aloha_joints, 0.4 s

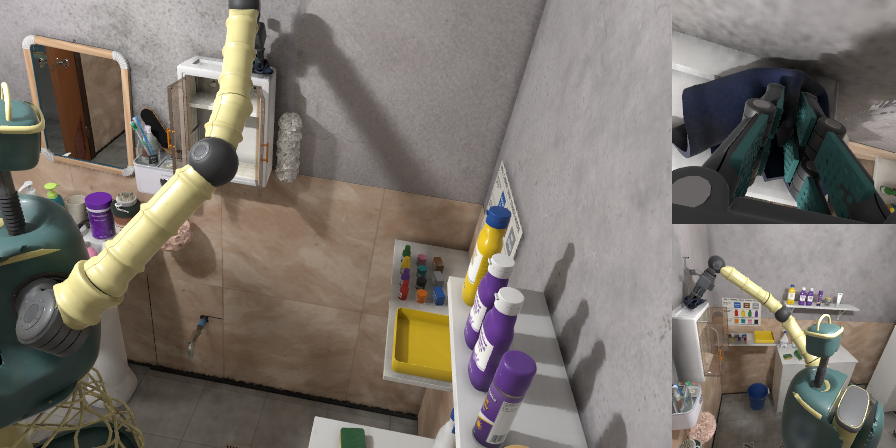R joints 130 5 99 52 112 87 9, 788 189 1603, 39 43 -82, 73 -68 -1, 12. Torso joints 630. Base. Camera 14 -1268 2110, 52 65 -55, 82 -57 11
[2.276, 0.087, 1.723, 0.900, 1.960, 1.527, 0.164, 0.11, 0.630, 0.000, 0.000, 0.000]

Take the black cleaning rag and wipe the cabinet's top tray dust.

[2.273, 0.049, 1.715, 0.840, 1.953, 1.533, 0.141, 0.06, 0.630, 0.000, 0.000, 0.000]
